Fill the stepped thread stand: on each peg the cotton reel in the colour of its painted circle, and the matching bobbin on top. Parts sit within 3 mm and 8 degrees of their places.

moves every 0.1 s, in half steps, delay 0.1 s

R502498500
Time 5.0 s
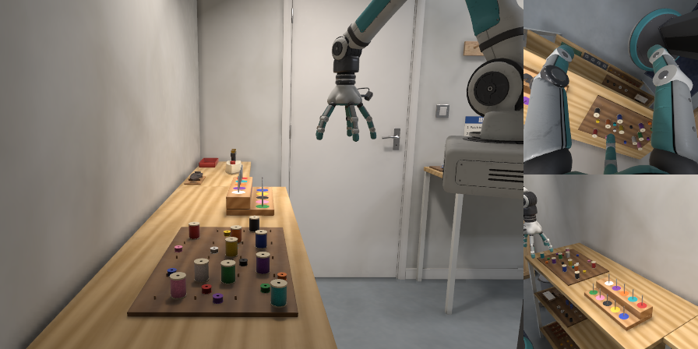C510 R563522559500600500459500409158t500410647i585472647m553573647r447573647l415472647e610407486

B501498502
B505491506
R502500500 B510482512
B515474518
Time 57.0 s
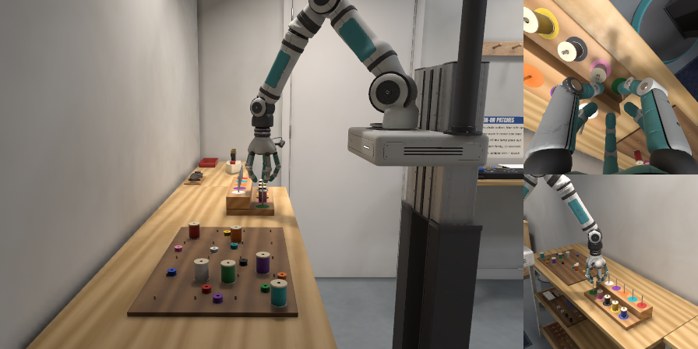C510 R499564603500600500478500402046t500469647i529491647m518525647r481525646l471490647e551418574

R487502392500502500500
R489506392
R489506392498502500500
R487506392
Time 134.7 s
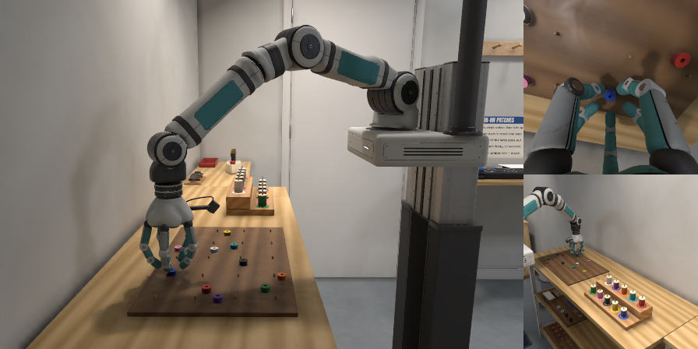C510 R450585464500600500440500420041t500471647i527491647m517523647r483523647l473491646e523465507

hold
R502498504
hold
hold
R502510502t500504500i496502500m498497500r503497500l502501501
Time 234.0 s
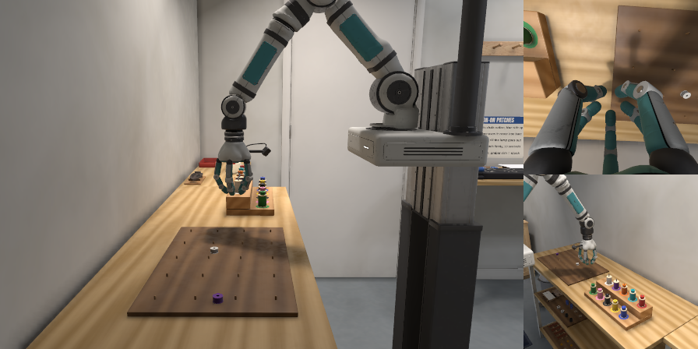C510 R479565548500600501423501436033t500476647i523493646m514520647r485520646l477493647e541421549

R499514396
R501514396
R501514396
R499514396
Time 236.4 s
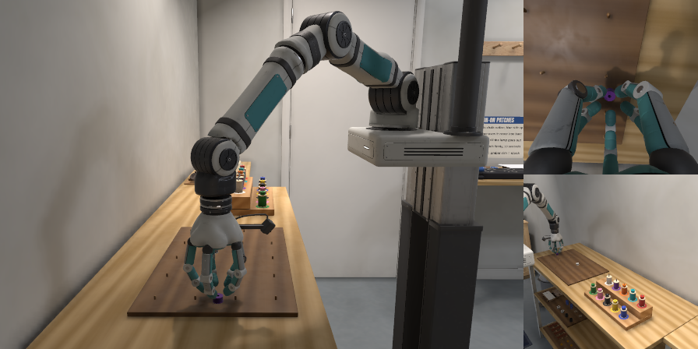C510 R479585433500600500423500436033t500476647i523493646m514520647r485520646l477493647e537461491

hold
R502498504
R502498506
hold
hold
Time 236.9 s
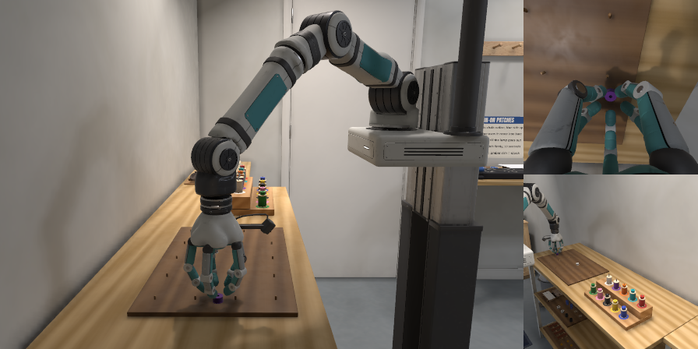C510 R479586434500600500423500436033t500476647i523493646m514520647r485520646l477493647e537461491

hold
R502508502t500504500i498501500m498497500r502498500l503501500
R502520502t500505500i496501500m497495500r503497500l505501500
R502522504t500505500m497495500r503497500
R502516502t500505500i496501501m496495500r503496501l505502500
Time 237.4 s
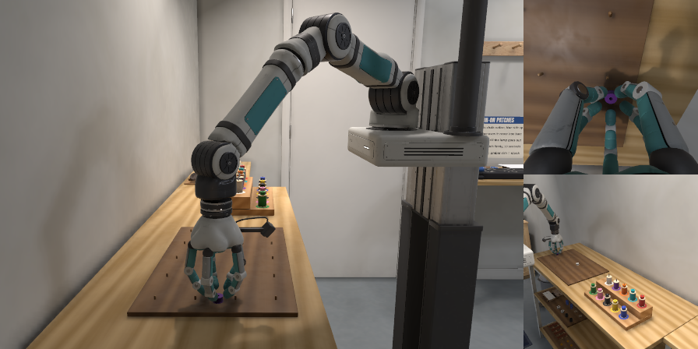C510 R479589434500600500423500436026t500480647i521493646m513517647r487518646l480493647e536463491

R504508502t500505500i496501501m496495500r502496501l505502500
Rt500505500i495502500m496495500r503496500l505502500
Rt500506499i494502499r504495499l506502499
Rt500500499i494502499m499499499r501498499l501500499
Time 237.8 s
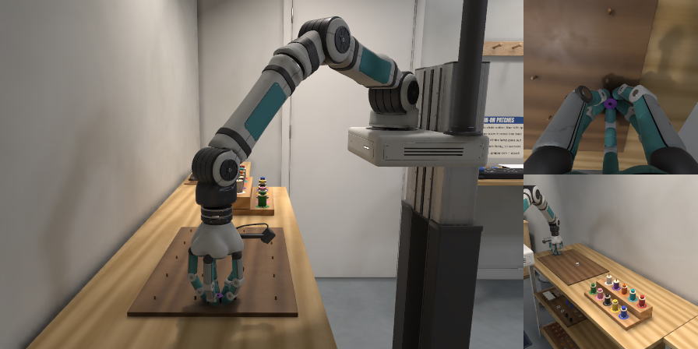C510 R479590434500600500423500436018t500484648i516495647m509513648r489515648l484495648e536464490

Rt500503498i498501499m497496498r502497498l503501498
R502498504t500506497i494502497m494492496r505493496l508502496
R502484508t500509496i491503494m492489493r507490494l512504494
R502468518r507490494
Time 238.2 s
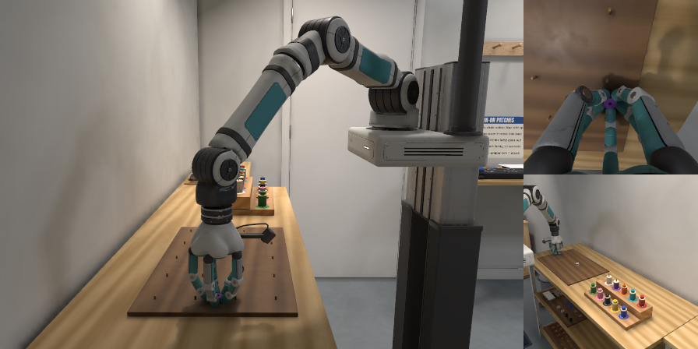C510 R479590434500600500423500436016t500485647i515495647m509512648r490514647l484495647e536463491

R501464548
R502470580
R503474600m493490494
R503476608
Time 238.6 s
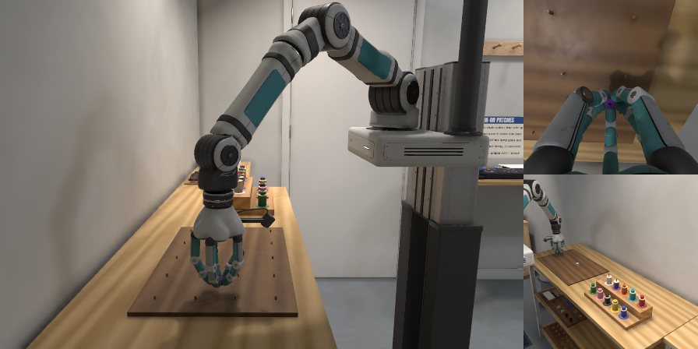C510 R479583447500600500423500436015t500485647i514495646m509512648r490514647l484495647e536450499

R503478610
R505480610
R505480610
R503478610
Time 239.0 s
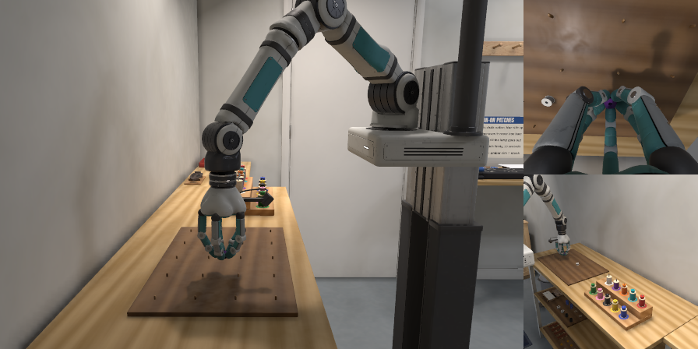C510 R479579471500600500423500436015t500485647i514495646m509512648r490514647l484495647e536439511

R503478610
R503480610
R503480608
R503478610
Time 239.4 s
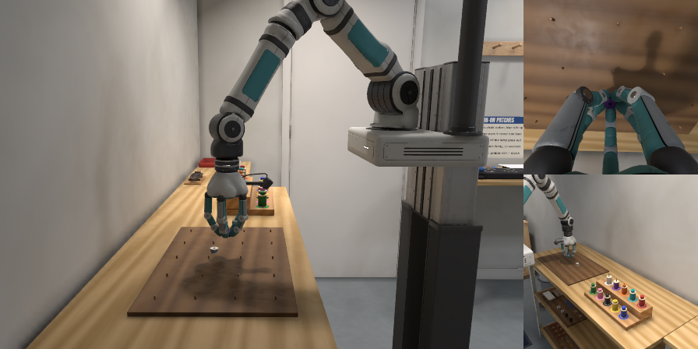C510 R479575495500600500423500436015t500485647i514495646m509512648r490514647l484495647e536431524

R503478610
R503480610
R503480610
R503480610
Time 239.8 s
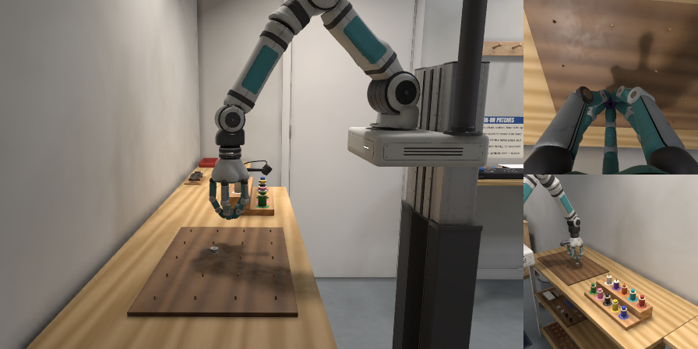C510 R479571520500600500423500436015t500485647i514495646m509512648r490514647l484495647e538425537

R503480610
R503480610
R503480608i493504496
R505480608
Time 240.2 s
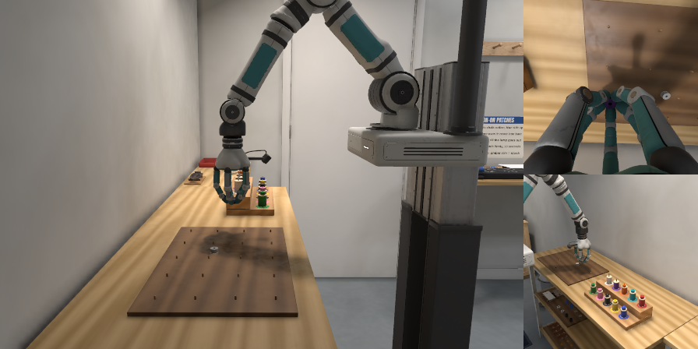C510 R479566544500600500423500436015t500485647i514495646m509512648r490514647l484495647e540422549

R503480610
R503478610
R503480610
R503480610
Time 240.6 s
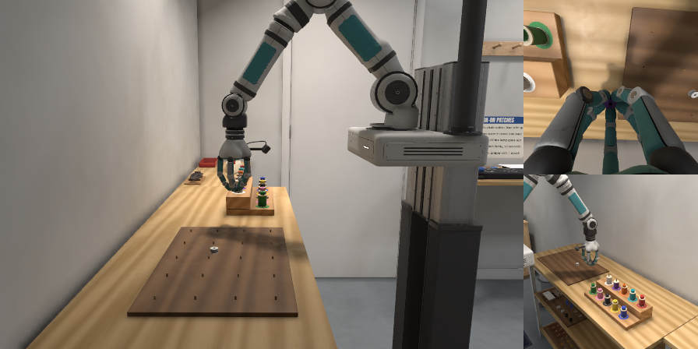C510 R479562568500600500423500436015t500485647i514495646m509512648r490514647l484495647e543421560

R503480608
R503480608
R503480608
R503480610
